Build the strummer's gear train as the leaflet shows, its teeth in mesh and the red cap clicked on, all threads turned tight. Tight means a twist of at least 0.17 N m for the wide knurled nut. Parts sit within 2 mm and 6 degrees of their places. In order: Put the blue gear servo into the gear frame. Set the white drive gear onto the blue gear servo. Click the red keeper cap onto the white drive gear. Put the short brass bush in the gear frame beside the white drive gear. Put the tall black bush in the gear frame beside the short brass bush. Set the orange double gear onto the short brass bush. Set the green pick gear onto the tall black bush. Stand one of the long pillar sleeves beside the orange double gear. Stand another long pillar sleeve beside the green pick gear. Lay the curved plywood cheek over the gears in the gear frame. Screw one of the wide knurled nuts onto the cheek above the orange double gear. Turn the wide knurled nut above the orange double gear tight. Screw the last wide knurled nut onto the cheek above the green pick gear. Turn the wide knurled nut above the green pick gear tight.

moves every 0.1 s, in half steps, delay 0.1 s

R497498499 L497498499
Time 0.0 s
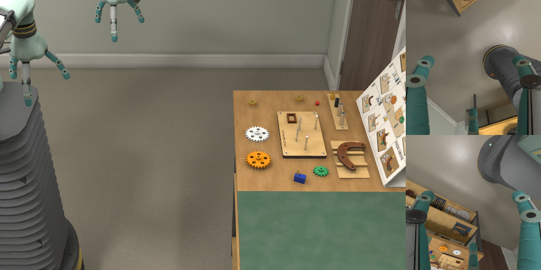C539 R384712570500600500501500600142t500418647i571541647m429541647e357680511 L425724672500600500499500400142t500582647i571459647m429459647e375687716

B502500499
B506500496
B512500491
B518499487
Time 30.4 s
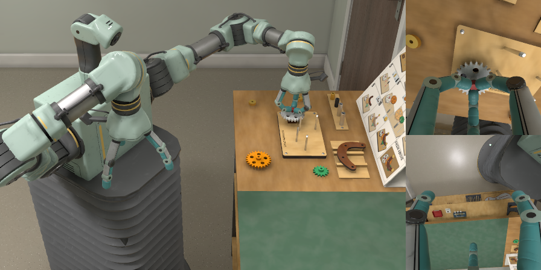C539 R455712491500600500559500581142t500418647i571541647m429541647e399680458 L565777627500600500569500427008t500512632i511494632m490494631e521733680

hold
hold
hold
L500500500
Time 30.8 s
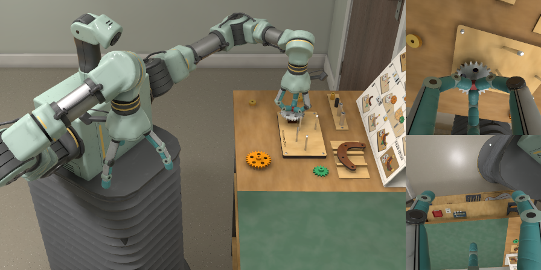C539 R455712491500600500559500581142t500418647i571541647m429541647e399680458 L565777627500600500569500427008t500512632i510494632m490494631e521732680

L500504500t500491494i487507490m511508491
L497506499t500497498i495503497m504503497
Lt500501500i501500500m499500500
L497500499t500502500i502499500m498499500
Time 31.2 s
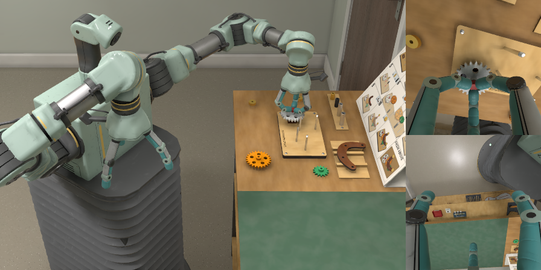C539 R455712491500600500559500581142t500418647i571541647m429541647e399680458 L565778627500600500569500427010t500513632i511494632m489494631e521733680

Lt500503500i503498500m497498500
Lt500504500i503498500m497498500
Lt500505500i504497500m496497500
Lt500503500m497498501
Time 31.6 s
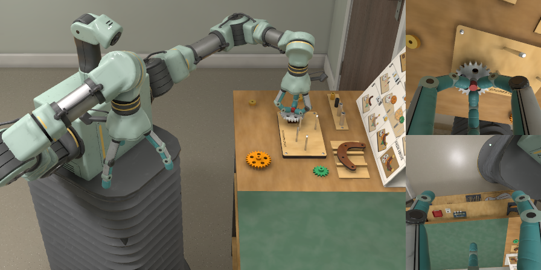C539 R455712491500600500559500581142t500418647i571541647m429541647e399680458 L566778627500600500569500427018t500518632i515492632m485492632e521733680

hold
Lm499499501
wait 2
L498476501t500502500i502499500m498499500
L502456503
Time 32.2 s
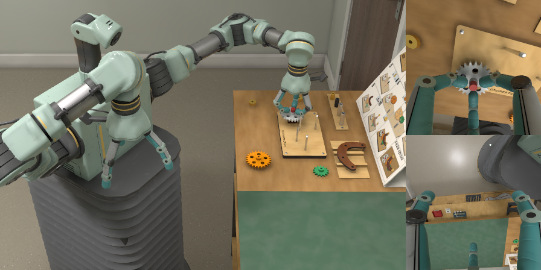C539 R455712491500600500559500581142t500418647i571541647m429541647e399680458 L565777627500600500569500427023t500520632i517490632m483490633e521733680

L522444519
L546448539
L573468562
L590490577
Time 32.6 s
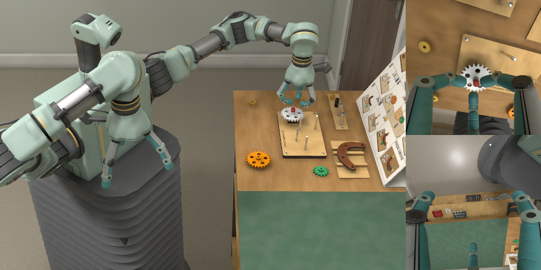C539 R455712491500600500559500581142t500418647i571541647m429541647e399680458 L571770631500600499569500427027t500521632i518489632m482490633e522730679

L600508584
L603514588
L604516589
L603516588
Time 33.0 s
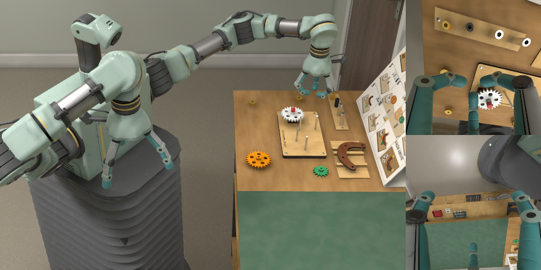C539 R455712491500600500559500581142t500418647i571541647m429541647e399680458 L587772645499600499569500427027t500521632i518489632m482489633e526729675

L596520582
L585524573
L560532554
L537536533
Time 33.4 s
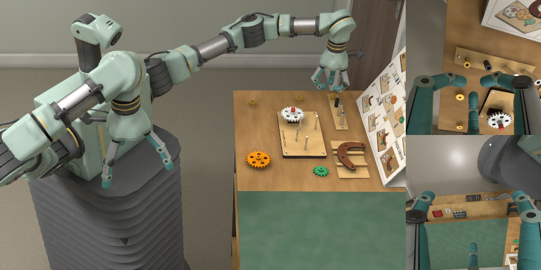C539 R455712491500600500559500581142t500418647i571541647m429541647e399680458 L602776657499600499569500427027t500521632i518489632m482489633e533727665

L516528516
hold
hold
L497498499
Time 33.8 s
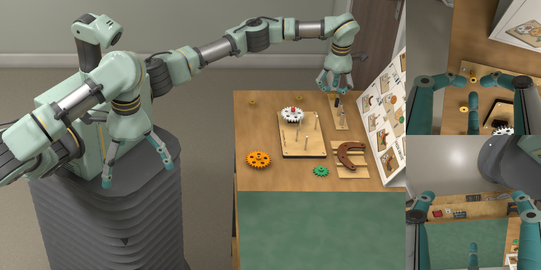C539 R455712491500600500559500581142t500418647i571541647m429541647e399680458 L604780659500600500569500427027t500521632i518489632m482489633e534728663

hold
hold
L496510498
L494520499t500495500i497502500m504502500
L494530499i496502500
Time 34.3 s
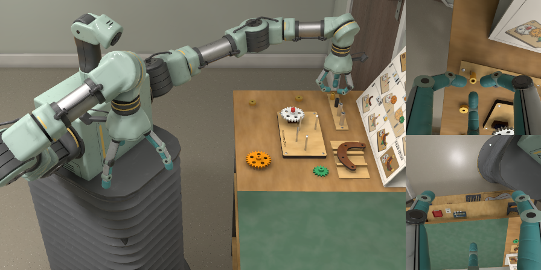C539 R455712491500600500559500581142t500418647i571541647m429541647e399680458 L604781659500600500569500427025t500520632i518490632m482490633e534729663

L496530501t500495500i496502500m504502500
Lt500496500i496502500m504503500
Li496502500m504503500
L496500498t500497500i496503500m504503500
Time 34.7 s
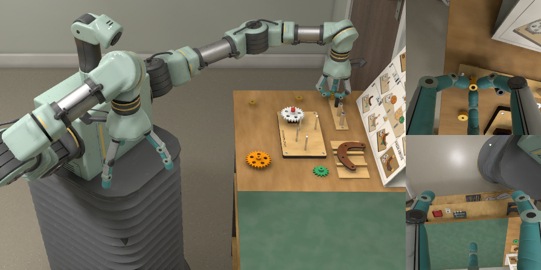C539 R455712491500600500559500581142t500418647i571541647m429541647e399680458 L604786659500600500569500427013t500514632i513492632m487493633e534731664

Lt500496500i496503500m505502500
Lt500501500i500501500m501500499
Lt500499498i497501497m503502497
Lt500497497i494503495m506503495
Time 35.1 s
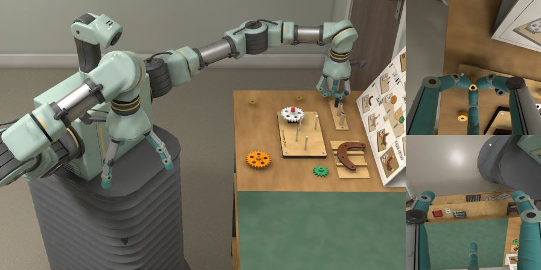C539 R455712491500600500559500581142t500418647i571541647m429541647e399680458 L604786659500600500569500427011t500514632i512494633m489494633e533731664

Li495502496m505503496
Lm505502497
Lt500498499i496502498
hold
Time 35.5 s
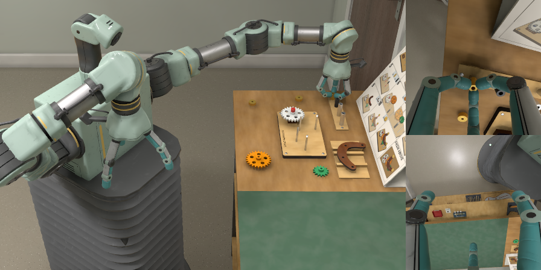C539 R455712491500600500559500581142t500418647i571541647m429541647e399680458 L604786659500600500569500427009t500513632i511494632m489494632e533731664

Lm504502498
L496494501
hold
hold
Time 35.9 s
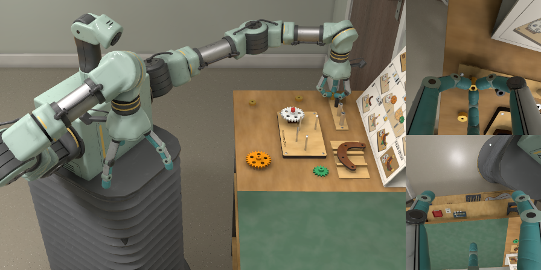C539 R455712491500600500559500581142t500418647i571541647m429541647e399680458 L604785659500600500569500427010t500513632i511494632m489494632e533731665

hold
L496472498
L494448494
L479426476500506500500
L459422450500514500500
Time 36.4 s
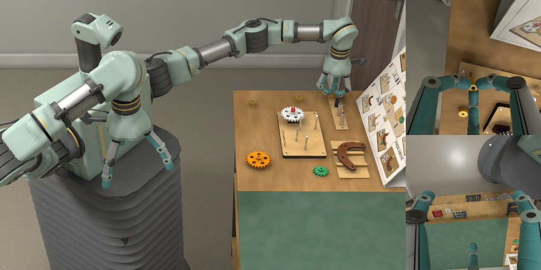C539 R455712491500600500559500581142t500418647i571541647m429541647e399680458 L603780658500600500568500427010t500513632i511494632m489494632e533729665

L435434421500522500500
L419450401500528500500e474490537
L407466387500530500500t500497499i495502497m505503497e478496532
L405472381500532500500t500497498i494503496e486496519
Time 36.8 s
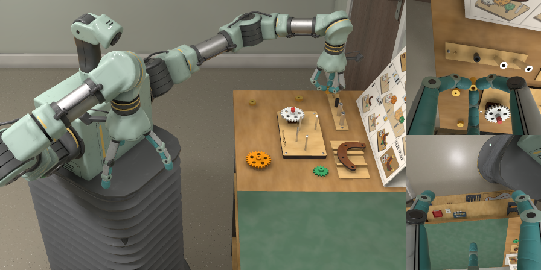C539 R455712491500600500559500581142t500418647i571541647m429541647e399680458 L593771644501600500558500418009t500513632i511494632m489494632e529727671

L403474377500532500500t500496498m506503496e494494506
L404474379499532503500i493503496
L406476382499530503500
L414480394499528503500
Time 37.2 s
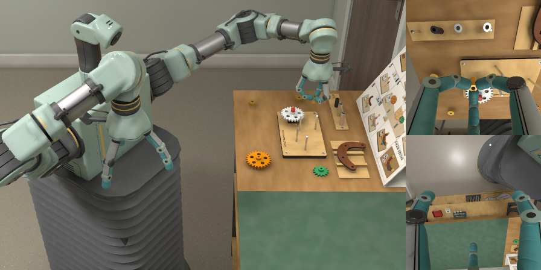C539 R455712491500600500559500581142t500418647i571541647m429541647e399680458 L579768625501600500543500410009t500513632i511494632m489495632e528726671

L432496418498522501500
L453512445498516501500
L473516470
hold
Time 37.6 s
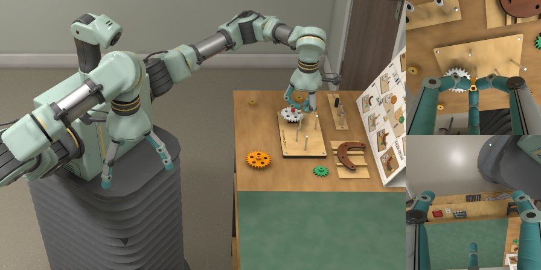C539 R455712491500600500559500581142t500418647i571541647m429541647e399680458 L570769614500600500533500406009t500513632i511494632m489495632e529726670

hold
hold
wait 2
L499498498
L499502498
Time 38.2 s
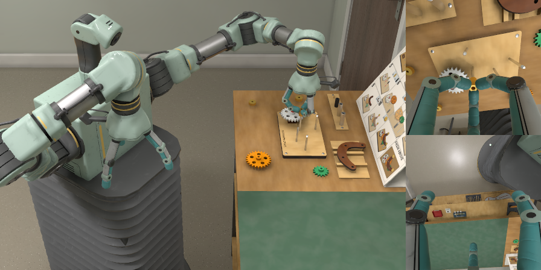C539 R455712491500600500559500581142t500418647i571541647m429541647e399680458 L570769614500600500533500406009t500513632i511494632m489495632e529726670

L499508498
L497510499
L497512499
hold
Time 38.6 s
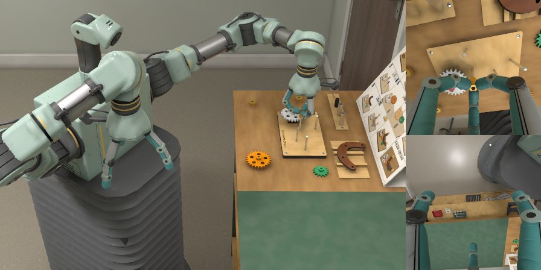C539 R455712491500600500559500581142t500418647i571541647m429541647e399680458 L570771614500600500533500406009t500513632i511493632m489495632e529727670

hold
L497498499
hold
hold
L497510499
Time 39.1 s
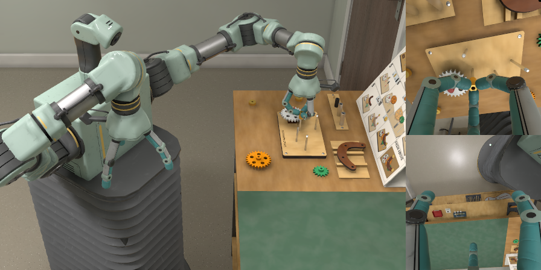C539 R455712491500600500559500581142t500418647i571541647m429541647e399680458 L570772614500600500533500406009t500513632i511493632m489495632e529727670

L497526499i494504496m507503496
L497540499
L497548499
L497546499t500497498i495504497m505502497
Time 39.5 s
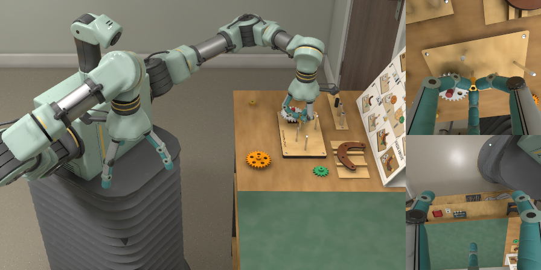C539 R455712491500600500559500581142t500418647i571541647m429541647e399680458 L570777614500600500533500406009t500512632i511494632m489494632e529729670

L497542499t500498498i496503497
L497532499
L497524499t500498499i497502498m503501498
Lt500499500i499501499m501501499
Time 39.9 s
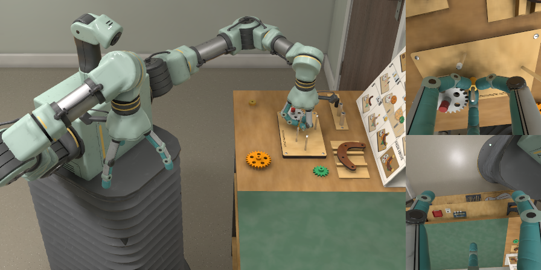C539 R455712491500600500559500581142t500418647i571541647m429541647e399680458 L570783614500600500533500406009t500513631i511494632m489494632e529731671

Lt500501500i501500500m499500500
Lt500502500i502499500m498499500
L497498499t500503500i503498500m497498500
Lt500504500i503498500m496498500
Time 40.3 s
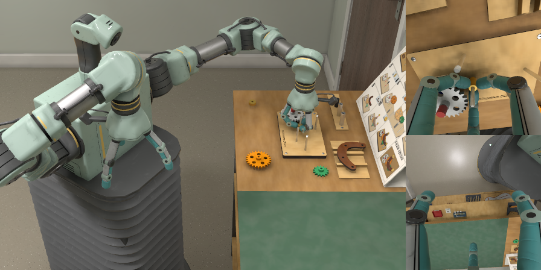C539 R455712491500600500559500581142t500418647i571541647m429541647e399680458 L570784614500600500533500406014t500515632i514493632m487493632e529731671

Lm496498500
Lt500502500i502499500
Li501499500m499499500
Lt500501501
hold
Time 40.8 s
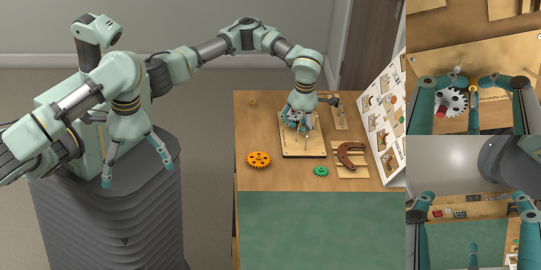C539 R455712491500600500559500581142t500418647i571541647m429541647e399680458 L570784614500600500533500406021t500519633i516491632m484491632e529731671

hold
L497476499
L497452499t500502500i502499500m498499500
L498420501
L502404503502498499500
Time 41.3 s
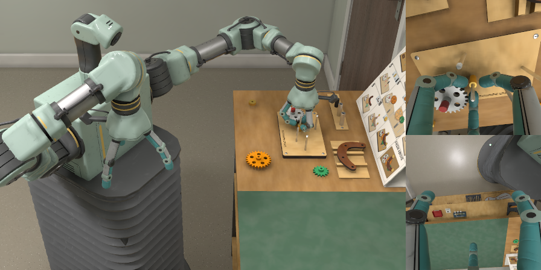C539 R455712491500600500559500581142t500418647i571541647m429541647e399680458 L570779614500600500533500406024t500520633i517490632m483490632e529730671

L513412515502490499500m499499500
L529432529500478500500
L545464545500466500500
L557486556500458500500
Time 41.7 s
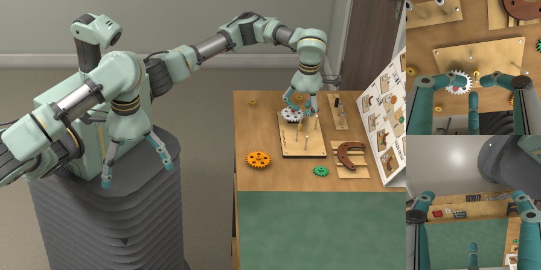C539 R455712491500600500559500581142t500418647i571541647m429541647e399680458 L574768617500600500541500409026t500521633i518490632m482489633e529726670

L564502563500454500500
L566508566502452499500
L566510566502452499500
L566510566502452499500
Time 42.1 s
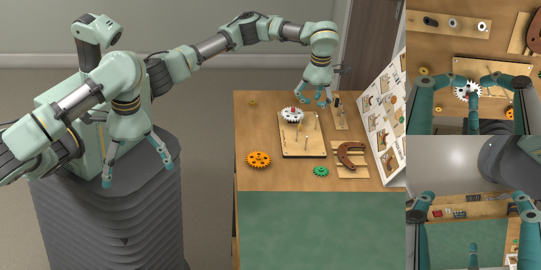C539 R455712491500600500559500581142t500418647i571541647m429541647e399680458 L584769627500600500563500422026t500521633i518490632m482489633e530726669

L566510566502450499500
L566510566500450500500
L566510566500450500500
L565510565501452497500
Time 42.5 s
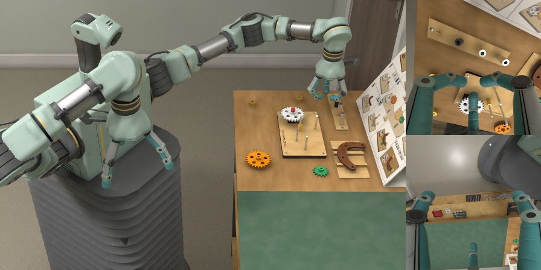C539 R455712491500600500559500581142t500418647i571541647m429541647e399680458 L595771638499600500582500442026t500521633i518490632m482489633e532726666

L559512559501454497500
L550518549502460499500
L535526537502472499500
L522534522
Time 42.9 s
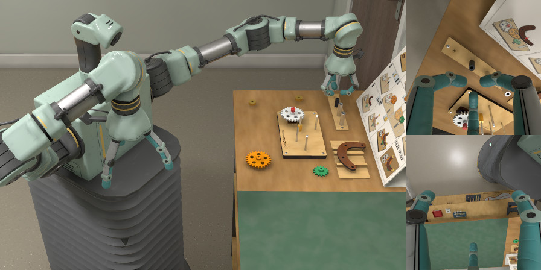C539 R455712491500600500559500581142t500418647i571541647m429541647e399680458 L604774647499600499593500462026t500521633i518490632m482489633e536726660

L511526512
hold
hold
hold
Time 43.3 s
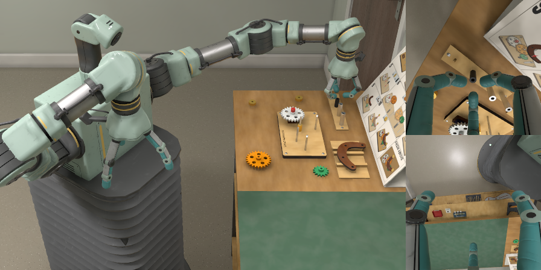C539 R455712491500600500559500581142t500418647i571541647m429541647e399680458 L606778648500600500593500464026t500521633i518490632m482489633e536728659

hold
L494510499
L493522500t500495500i497502500m504502500
L493530500i496502500
L494530499t500495500i496502500m504502500
